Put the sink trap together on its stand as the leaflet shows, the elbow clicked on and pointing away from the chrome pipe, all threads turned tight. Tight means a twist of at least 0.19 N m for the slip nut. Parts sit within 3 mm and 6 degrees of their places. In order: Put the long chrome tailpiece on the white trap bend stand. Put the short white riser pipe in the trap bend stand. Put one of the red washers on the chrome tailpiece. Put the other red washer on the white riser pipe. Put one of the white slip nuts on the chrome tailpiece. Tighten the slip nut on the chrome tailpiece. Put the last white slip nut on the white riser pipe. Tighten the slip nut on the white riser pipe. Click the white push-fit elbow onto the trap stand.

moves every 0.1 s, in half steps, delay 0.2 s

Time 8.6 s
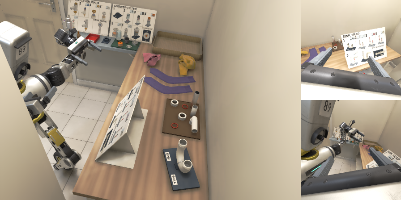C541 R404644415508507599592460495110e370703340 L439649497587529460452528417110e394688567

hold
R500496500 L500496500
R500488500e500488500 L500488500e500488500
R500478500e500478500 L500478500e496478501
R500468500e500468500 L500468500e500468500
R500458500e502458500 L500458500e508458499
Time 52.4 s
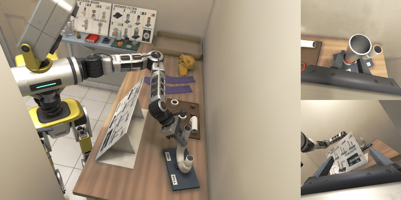C541 R412694388596474504515541410110e315690440 L561690398567571480471500404038e519636479

L500504502500500502512
hold
L500500500500500500500
hold
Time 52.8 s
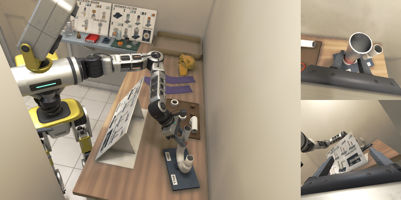C541 R412694388596474504515541410110e315690440 L560690398567571480471500404050e519636479

L492488501
L481470505
L470452509
L462442512
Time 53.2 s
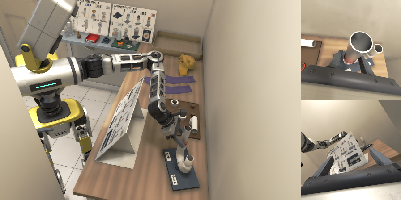C541 R412694388596474504515541410110e315690440 L560689398567571480471500404050e519636480

L462442512
L466450511502498500500
L477468517502494500500
L493496529500488500500
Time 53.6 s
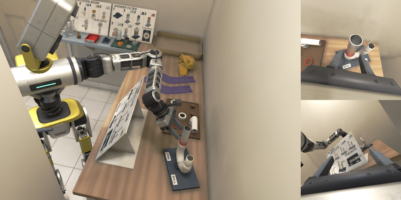C541 R412694388596474504515541410110e315690440 L551676401567571479471500404050e518635484

L508528550500476502500
L519552570500462502500
L524562579500448500503
L520560578500438500500
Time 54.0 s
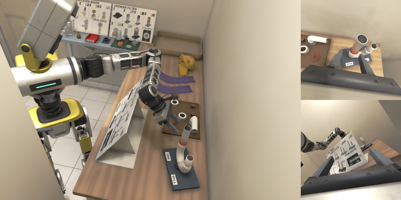C541 R412694388596474504515541410110e315690440 L551677409569572489485500401050e517637488

L514554573502434502500e507496479
L511550569500432502500e510494475
L509550570500432502500e508498477
L506552574500434502500e507504485
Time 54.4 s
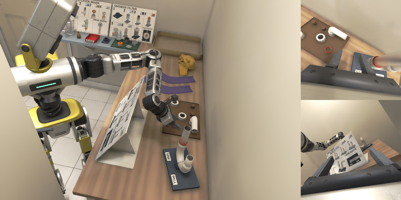C541 R412694388597474504515541410110e315690440 L555689424567572518526500403053e517637486

L506554578500438502500e505508495
L505562584500444502500e501510504
L505558572498458500500e499510506
L503546545498474500500
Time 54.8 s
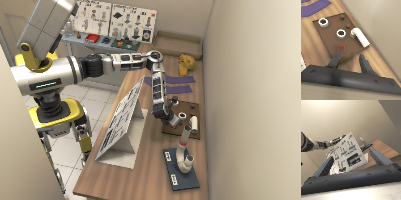C541 R412694388596474504515541410110e315690440 L557701441549573547569500428053e519638482

L500528522500488502500
L501512506500496500500
L500502500
hold
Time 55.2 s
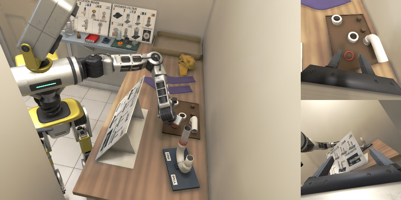C541 R412694388596474504515541410110e315690440 L558711452537574557584500446053e518639483

hold
L503520505
L507540509
L508548511
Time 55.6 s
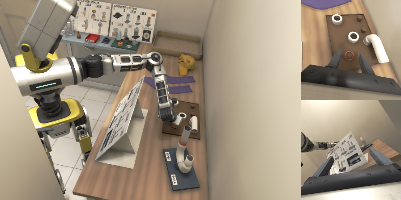C541 R412694388596474504515541410110e315690440 L558712452537574557584499446053e518639483

L508546511
L507540509
L505532507500500502500
L503520505
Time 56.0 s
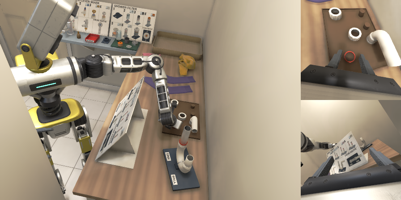C541 R412694388596474504515541410110e315690440 L560722455537573557584500446053e519641480

hold
hold
L500500500500500500460
L500500500500500500460
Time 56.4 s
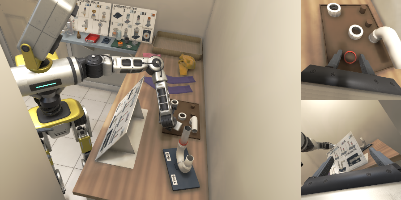C541 R412694388596474504515541410110e315690440 L560726456536574557584501446053e520642478

L500500500500500500460
hold
L500496500
L500480500
L500462500
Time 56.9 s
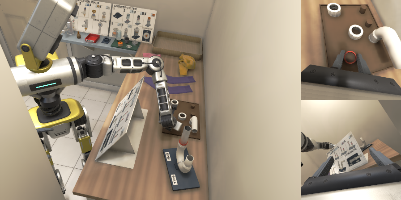C541 R412694388596474504515541410110e315690440 L560726456536574557584501446038e520642478

L500454500
L500456502
L500472500
hold
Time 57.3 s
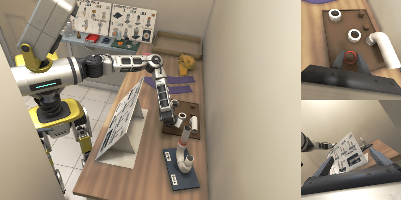C541 R412694388596474504515541410110e315690440 L560717456536574557584500446038e518640483

hold
hold
L489482492500506500500
L477460480500510500500
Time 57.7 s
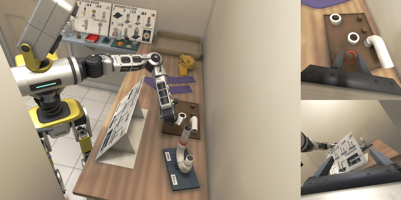C541 R412694388596474504515541410110e315690440 L560715456536574557584500446038e518640484

L464448462500514500500
L454444444500520500500
L454444432500528500500
L460448425502532500500
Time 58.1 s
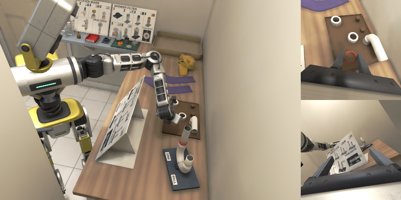C541 R412694388596474504515541410110e315690440 L554706449541574553579500439038e517639486

L468456422502534500500
L476462423500534500500
L486466427500536500500
L491470430500536500500
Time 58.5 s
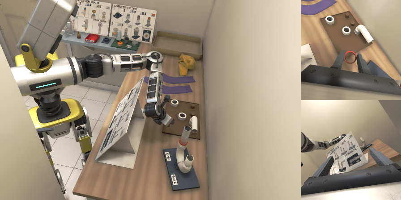C541 R412694388596474504515541410110e315690440 L546696435552574543564501423038e519638481

L497474431498536500500
L501474429498536500500e504484472
L506474428500536500500
L512476425500536500500
